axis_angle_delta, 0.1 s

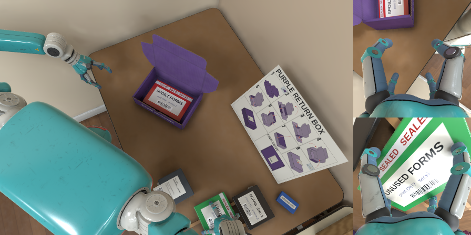R 114 -509 22, 1 0 -100, -84 55 -1, 126, tips 0 -78 119, 87 0 114, 0 79 121, -87 0 114. L 354 258 158, 15 -49 -86, -75 -62 23, 100, tips 0 57 123, 57 0 124, 0 -56 123, -56 0 123. Base. Camera 122 -297 1018, 28 18 -94, 53 -85 -1

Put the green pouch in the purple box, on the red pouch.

right position: -0.2 -0.1 -0.6; rotation: 0.55 0.83 -0.12 0.3; gripper: 12.3; thumb: 0.0 2.2 0.6; index: -3.6 0.0 1.3; middle: 0.0 -2.1 0.7; ring: 3.6 0.0 1.2
left position: 0.0 -0.1 0.0; rotation: 0.97 0.23 -0.03 0.1; gripper: 10.0; thumb: 0.0 0.0 0.0; index: 0.0 0.0 0.0; middle: 0.0 0.0 0.0; ring: 0.0 0.0 0.0
base: 0.0 0.0 0.0
